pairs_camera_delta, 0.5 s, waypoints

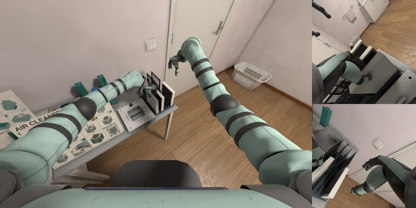R 105 -207 664, 1 61 80, -40 -73 56, 64, tips 13 1 104, 18 77 106, 4 78 105. L -27 -59 741, 0 61 80, -88 37 -28, 14, tips 13 -24 104, 17 -51 105, 4 -50 105. Base. Head 0 52. Camera 706, 0 -61 -79

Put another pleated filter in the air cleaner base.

R: rotation rx=+0.0 ry=+0.1 rz=+0.0 grip=-1 thumb thumb_x=+0 thumb_y=+0 thumb_z=+0 index index_x=+0 index_y=+0 index_z=+0 middle middle_x=+0 middle_y=+0 middle_z=+0 | L: position x=+0 y=-36 z=-48 grip=-14 thumb thumb_x=+2 thumb_y=-24 thumb_z=-9 index index_x=+0 index_y=+13 index_z=-5 middle middle_x=+0 middle_y=+8 middle_z=-4 | head pan=+0.0 tilt=-0.1
